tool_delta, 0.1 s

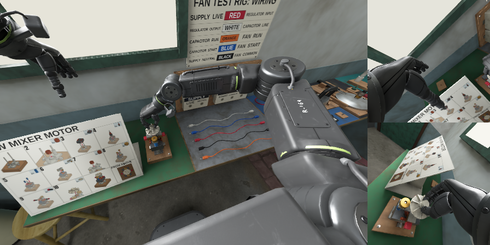R -136 397 332, -3 100 -2, -100 -3 -4, 10, tips 13 26 104, 19 50 106, 5 47 105, -9 36 47, -18 35 43. L -305 172 291, 0 100 0, 31 0 -95, 81, tips 13 10 103, 18 -89 104, 3 -90 105, -11 -90 102, -24 -88 86. Base. Camera 1391, 0 75 66, 100 0 0

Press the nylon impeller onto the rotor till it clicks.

R500500507500500500490t502516495i498489496m500494497r500499500l500500500 L500500500 B500500500
